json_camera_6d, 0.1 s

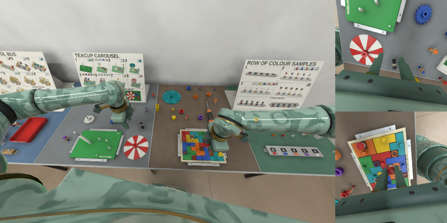R 193 156 511, 2 60 80, -2 80 -60, 18. L -201 56 565, -1 60 80, 2 -80 60, 40. Base. Camera 584, 0 -60 -80
{"right": {"position": [0.193, 0.156, 0.511], "rotation": [1.000, 0.003, -0.025, -0.017, 0.801, -0.598], "gripper": 0.018}, "left": {"position": [-0.201, 0.056, 0.565], "rotation": [-1.000, -0.018, 0.004, 0.017, -0.798, 0.602], "gripper": 0.040}, "base": [0.000, 0.000, 0.000]}

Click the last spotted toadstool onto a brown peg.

{"right": {"position": [0.176, 0.162, 0.528], "rotation": [1.000, 0.009, -0.029, -0.025, 0.801, -0.598], "gripper": 0.000}, "left": {"position": [-0.263, 0.044, 0.569], "rotation": [-0.999, 0.031, -0.032, -0.044, -0.792, 0.609], "gripper": 0.040}, "base": [0.000, 0.000, 0.000]}
